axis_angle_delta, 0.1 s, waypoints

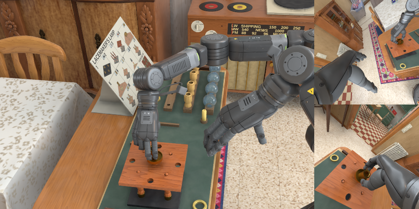R 568 15 194, -1 -1 -100, 16 99 -1, 32, tips 15 23 124, 24 70 125, 7 70 125, -10 40 66, -21 39 60. L 380 246 432, 0 0 -100, -100 0 0, 96, tips 15 12 123, 21 -106 124, 4 -106 125, -13 -107 122, -28 -104 102. Base. Camera 545 818 994, 0 -79 -61, -100 4 -6

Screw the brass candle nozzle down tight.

right position: 0.0 0.0 -0.1; rotation: 0.02 -0.02 1.00 17.5; gripper: 3.1; thumb: 0.0 0.0 0.0; index: 0.0 0.0 0.0; middle: 0.0 0.0 0.0; ring: 0.0 0.1 -0.1; little: 0.0 0.0 0.0
left position: 0.0 0.1 0.0; rotation: 0.39 0.92 0.02 0.1
base: 0.0 0.0 0.0
